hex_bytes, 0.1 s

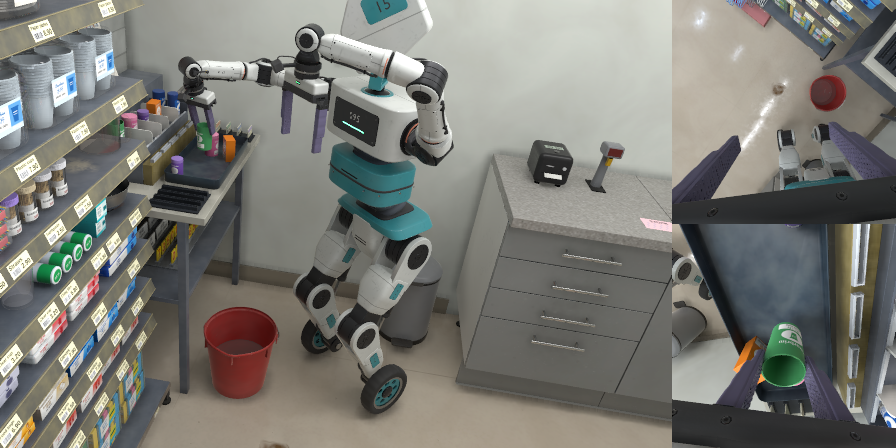R -391 816 2054, 15 94 30, -90 0 44, 55. L -25 571 1444, 0 100 0, -62 0 78, 128. Base. Camera 952, 6 49 87, 99 -12 0

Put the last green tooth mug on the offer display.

7ED8127837B27F27329BB800800800800800800000800800800
